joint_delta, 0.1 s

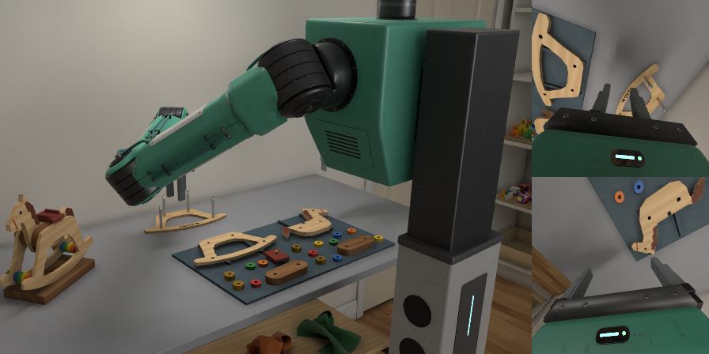R joints 99 61 -125 124 -102 65 -95, 447 -303 176, 0 0 -100, 36 93 1, 110. L joints 50 28 -57 87 55 -98 -35, 626 172 134, -1 -1 -100, 99 16 -1, 37. Torso joints 721. Base. Camera -684 950 673, 73 -61 -31, -64 -77 2

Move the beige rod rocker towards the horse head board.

L529433464407486534397500 B500500500
